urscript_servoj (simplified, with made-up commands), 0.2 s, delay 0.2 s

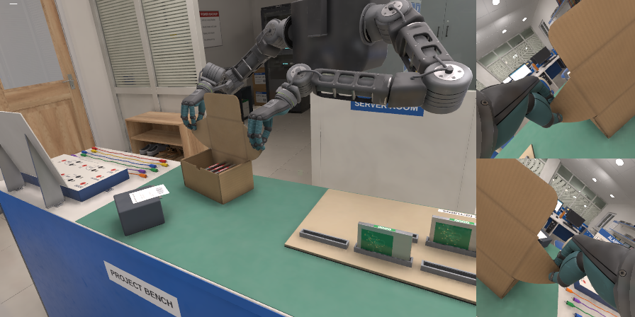R joints 19 50 -29 124 26 -62 37, 541 -212 178, 27 6 -96, 94 21 28, 0, tips 15 37 124, 21 51 126, 4 52 124, -13 47 122. L joints 47 46 -66 123 14 -71 65, 530 106 168, 28 -4 -96, -95 15 -28, 0, tips 15 -37 124, 21 -53 125, 4 -53 126, -13 -48 122. Torso joints 382. Base. Camera 1103 745 465, -57 -74 -36, -76 64 -10
right: servoj([0.3332, 0.8783, -0.5082, 2.1635, 0.4582, -1.0772, 0.6417])
right: rq_move(255)
right: set_thumb([0.015, 0.037, 0.124])
right: set_index([0.021, 0.051, 0.126])
right: set_middle([0.004, 0.052, 0.124])
right: set_ring([-0.013, 0.047, 0.122])
left: servoj([0.8214, 0.8018, -1.1549, 2.1472, 0.2441, -1.2442, 1.1281])
left: rq_move(254)
left: set_thumb([0.015, -0.037, 0.124])
left: set_index([0.021, -0.053, 0.125])
left: set_middle([0.004, -0.053, 0.126])
left: set_ring([-0.013, -0.048, 0.122])
set_torso([0.382])
set_base([0.000, 0.000, 0.0000])

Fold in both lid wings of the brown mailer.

right: servoj([0.4323, 0.9470, -0.5756, 2.0153, 0.8336, -0.7841, 0.2453])
right: set_thumb([0.017, 0.051, 0.119])
right: set_index([0.020, 0.041, 0.122])
right: set_middle([0.004, 0.051, 0.123])
right: set_ring([-0.012, 0.048, 0.122])
left: servoj([0.8683, 0.8698, -1.1726, 2.0471, 0.4206, -0.8527, 0.8585])
left: rq_move(255)
left: set_thumb([0.017, -0.051, 0.119])
left: set_index([0.021, -0.047, 0.122])
left: set_middle([0.005, -0.048, 0.123])
